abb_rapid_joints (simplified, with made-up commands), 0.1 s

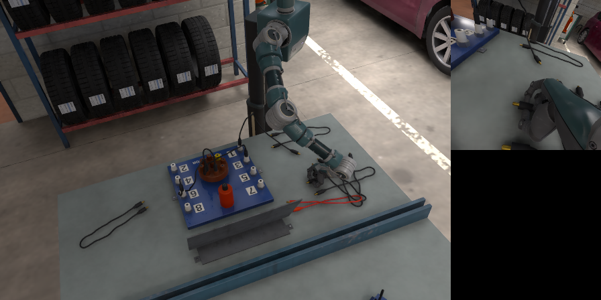R joints 55 47 -89 56 102 -93 -123, 396 -358 -22, -24 -26 -94, -73 69 0, 1, tips 17 35 105, 23 60 107, 7 43 68, -10 40 62, -21 39 56. Torso joints 860. Base. Camera 865 -1445 1283, -48 55 -68, 81 59 -9
MoveAbsJ [55.0,46.9,-89.3,56.4,102.3,-93.4,-123.3], v10, fine, tool0;
g_MoveTo 1.3;
Set_thumb [17.3,35.4,105.3];
Set_index [22.9,60.0,106.7];
Set_middle [6.6,43.5,67.9];
Set_ring [-10.0,40.1,62.4];
Set_little [-21.3,39.3,56.2];
Set_torso [860.1];
Set_base [0.0,0.0,0.0];

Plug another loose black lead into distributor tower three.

MoveAbsJ [56.2,49.0,-88.7,60.4,102.3,-94.8,-121.1], v200, fine, tool0;
g_MoveTo 0.0;
Set_thumb [19.2,51.4,96.2];
Set_index [20.8,46.2,98.6];
Set_middle [6.6,43.5,64.9];
Set_ring [-10.0,40.1,59.4];
Set_little [-20.3,40.2,55.1];
